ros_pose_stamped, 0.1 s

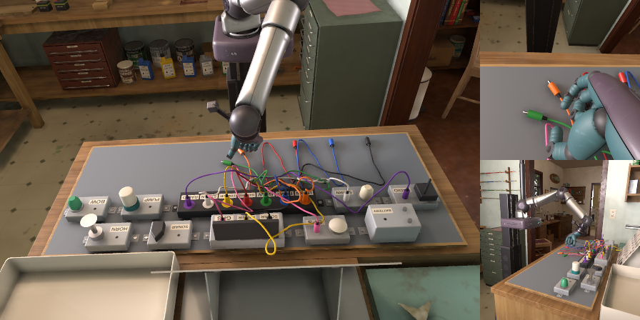R 508 -33 987, -4 -39 -92, -88 45 -15, 15, tips 17 25 107, 17 67 108, 6 43 74, -10 40 66, -22 39 59. Base. Camera 1318 32 1708, -73 -5 -68, 0 100 -6
pose: {position: {x: 0.5078, y: -0.0331, z: 0.9869}, orientation: {x: 0.499, y: -0.844, z: 0.158, w: 0.119}}
gripper: {position: 0.0149}
thumb: {thumb_x: 0.0168, thumb_y: 0.0251, thumb_z: 0.1066}
index: {index_x: 0.0174, index_y: 0.0667, index_z: 0.1076}
middle: {middle_x: 0.0058, middle_y: 0.0433, middle_z: 0.0740}
ring: {ring_x: -0.0099, ring_y: 0.0405, ring_z: 0.0656}
little: {little_x: -0.0216, little_y: 0.0390, little_z: 0.0593}
base: {forward: 0.0000, left: 0.0000, turn_left: 0.000}

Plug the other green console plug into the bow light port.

pose: {position: {x: 0.4983, y: -0.0574, z: 0.9443}, orientation: {x: 0.501, y: -0.819, z: 0.173, w: 0.219}}
gripper: {position: 0.0125}
thumb: {thumb_x: 0.0171, thumb_y: 0.0273, thumb_z: 0.1065}
index: {index_x: 0.0174, index_y: 0.0637, index_z: 0.1066}
middle: {middle_x: 0.0055, middle_y: 0.0435, middle_z: 0.0742}
ring: {ring_x: -0.0100, ring_y: 0.0406, ring_z: 0.0652}
little: {little_x: -0.0213, little_y: 0.0390, little_z: 0.0593}
